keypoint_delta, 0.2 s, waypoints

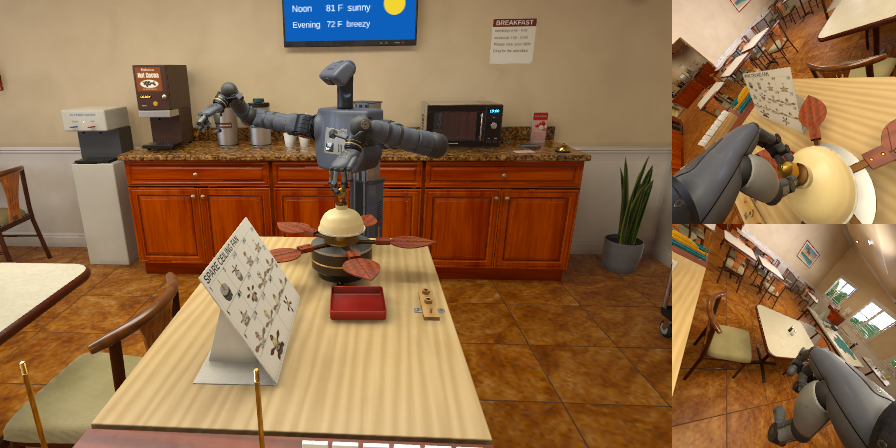R -546 263 2011, -11 99 -13, -63 -17 -76, 29, tips 16 16 107, 16 77 108, 6 44 74, -10 40 66, -22 39 59. L 9 382 1485, 1 100 1, 58 -1 82, 18, tips 15 -28 124, 24 -59 125, 6 -63 125, -11 -43 56, -22 -42 51. Base. Camera 1437, 0 32 95, 100 1 0

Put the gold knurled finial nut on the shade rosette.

R500500500503501504497499497t500500500i500500500m500500499r500500500l500500500 L500503500491500487509500512t501485495i498507497m500507497r500500500l501501500 B500500500
